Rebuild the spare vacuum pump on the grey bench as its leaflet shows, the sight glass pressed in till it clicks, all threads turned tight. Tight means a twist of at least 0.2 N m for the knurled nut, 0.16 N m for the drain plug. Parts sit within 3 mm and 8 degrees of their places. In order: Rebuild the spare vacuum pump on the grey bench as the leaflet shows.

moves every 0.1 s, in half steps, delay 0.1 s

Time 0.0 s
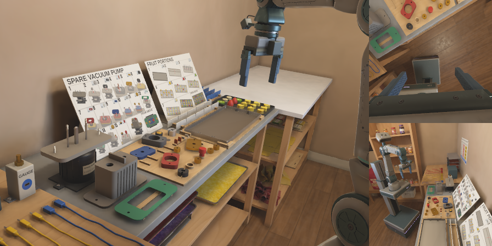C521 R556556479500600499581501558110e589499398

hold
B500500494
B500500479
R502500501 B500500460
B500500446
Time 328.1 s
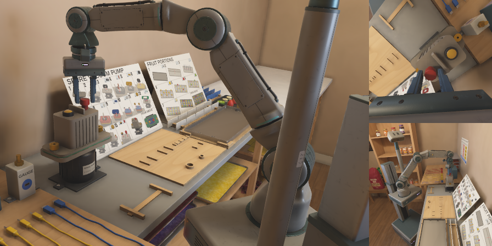C521 R433583488501600500419501442033e517521464

R502500501500472500500
hold
hold
R500498500499502502467
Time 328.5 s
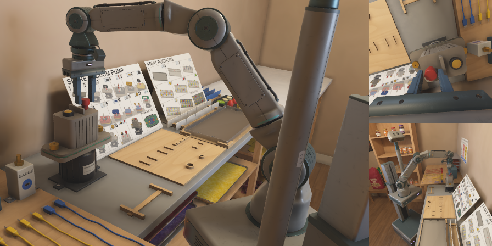C521 R433583488501600500433501425033e517521465

hold
R500498500500500500500
hold
R500498500500508500500
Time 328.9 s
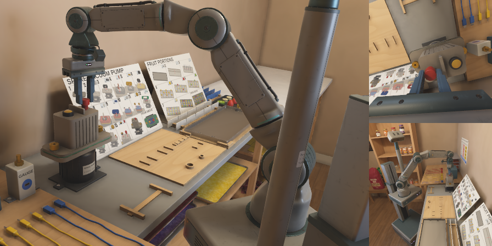C521 R433583488501600500433500426026e517521465

R500500500500548500500e496496485
R500500500500592500500
R500500500500616500500
R500500500500620500500
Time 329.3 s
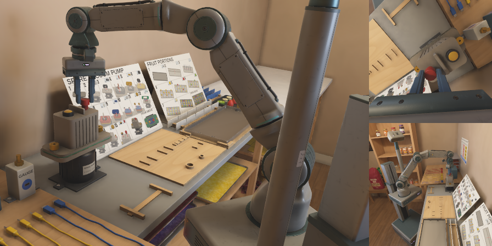C521 R433583488501600499404501471026e516520461

R500500500500622500500
R500500500500622500500
R500500500500620500500
R500500500500620500500
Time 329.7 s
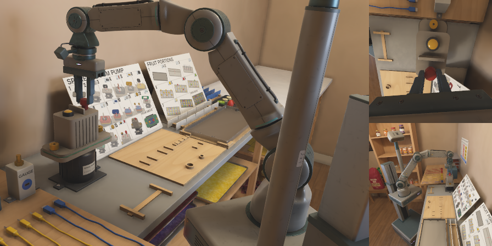C521 R433583488501600499411501545026e515520459

R500500500500622500500
R500500500500622500500e491502473
R500500500500620500500
R500500500500620500500
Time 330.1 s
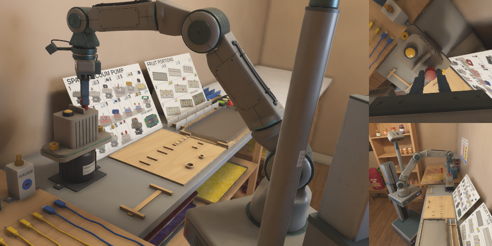C521 R433583488500600499477501597026e514520455

R500500500500622500500
R500500500500622500500
R500500500500622500500
R500500500500620500500
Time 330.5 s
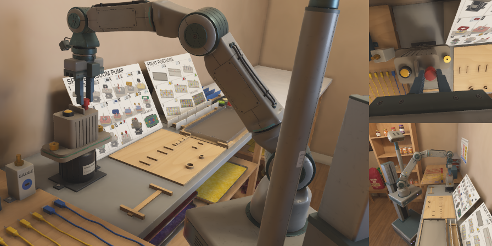C521 R433583488500600499568501573026e512521449

R502500501500620500500
R502500501500622500500e487506476
R502500501500622500500
R502500501500620500500
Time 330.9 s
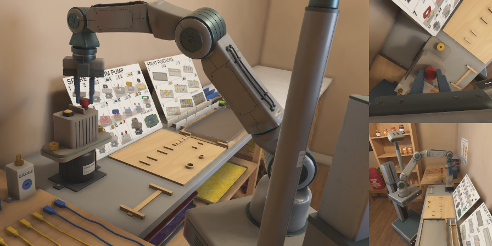C521 R433584488500600500600500495026e510522445

R502500501500620500500
R502500501500622500500
R502500501500622500500
R502500501500622500500
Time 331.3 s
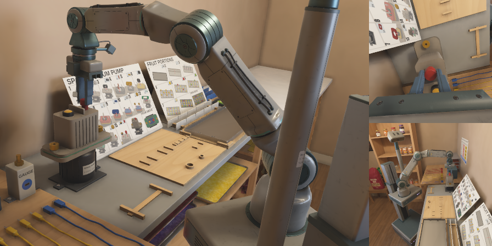C521 R433584488500600500561500421026e508523441

R502500501500622500500e482516478
R500500500500612500500
R500500500500572500500
R502500501500528500500
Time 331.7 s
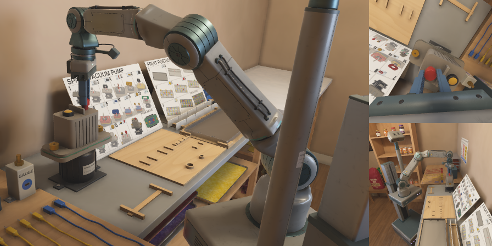C521 R433584488500600500492500400026e505526437

hold
hold
R502500501500500500510
R502500501500500500507
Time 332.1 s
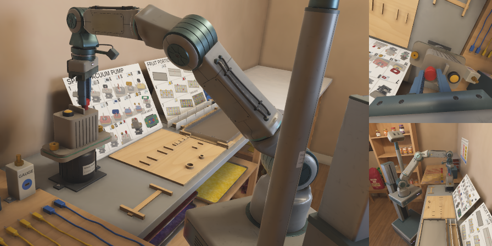C521 R433584488500600500490500401036e505526437

hold
hold
R500498500500474500500
R500498500500428500500
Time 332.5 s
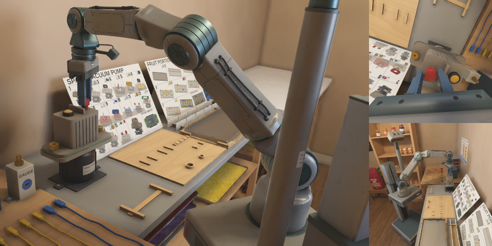C521 R433584488500600500496500400033e505526438

R500500500500394500500
R500500500500380500500
R500500500500378500500
R500498500500380500500
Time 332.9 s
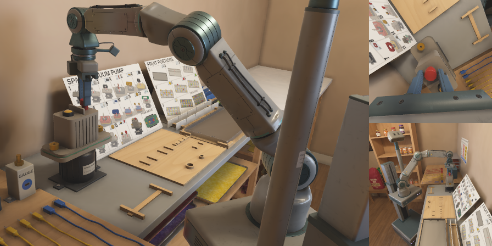C521 R433583488500600500570500428033e508523442

R502500501500380500500e508492515
R500500500500378500500
R500500500500378500500
R500500500500380500500
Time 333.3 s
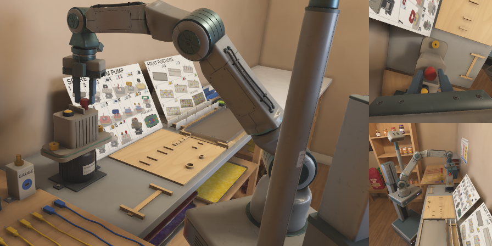C521 R433584488500600500600500507033e510522445

R502498501500380500500
R500498500500378500500
R500500500500378500500
R500500500500380500500
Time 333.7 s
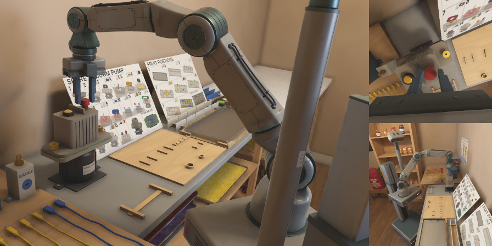C521 R433584488500600499559501581033e512520450

R500500500500380500500
R500500500500380500500e506498514
R500500500500378500500
R501500498500378500500
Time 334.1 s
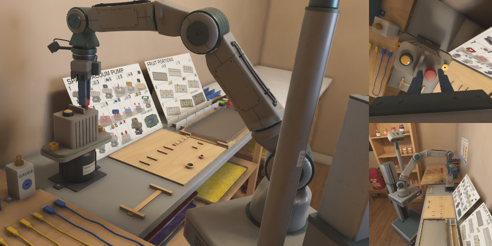C521 R433584488500600499477501597033e514520454

R502500501500380500500
R502500501500380500500
R500498500500378500500
R500500500500378500500
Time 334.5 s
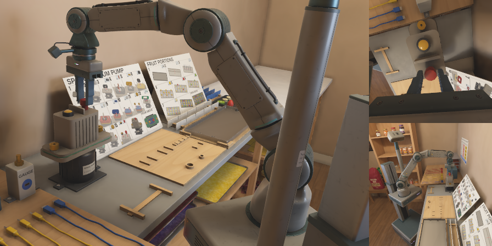C521 R433584488501600499411501545033e515520458

R500500500500380500500
R500500500500380500500e506502514
R500500500499380502500
R500500500499378502500
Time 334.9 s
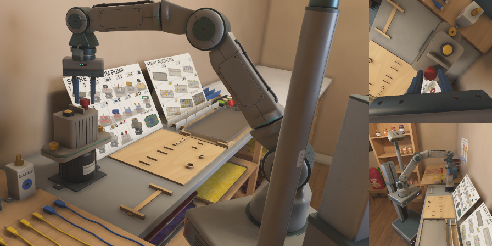C521 R433584488501600499408501461033e516520462

R502500501500404500500
R502500501500452500500
hold
R500498500500500500500
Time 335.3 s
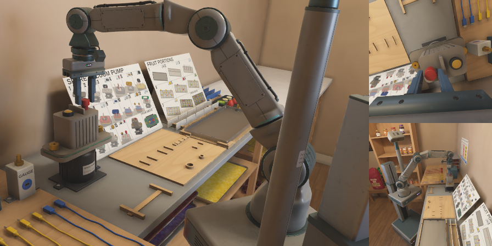C521 R433584488501600499433500426033e517521465

hold
hold
R500500500500500500467
hold
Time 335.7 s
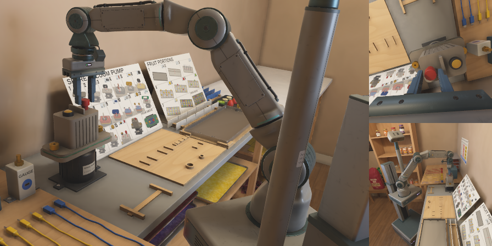C521 R433584488501600499433500426033e517521465

hold
hold
R500500500500526500500
R500500500500572500500
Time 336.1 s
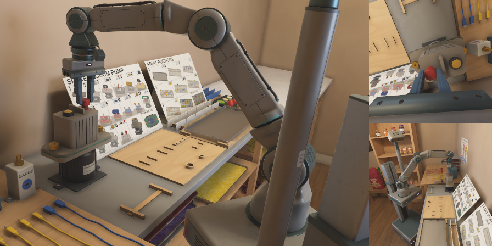C521 R433584488501600499429500430026e517521464

R500500500500606500500
R500500500500620500500
R500500500500622500500e493496474
R500500500500622500500
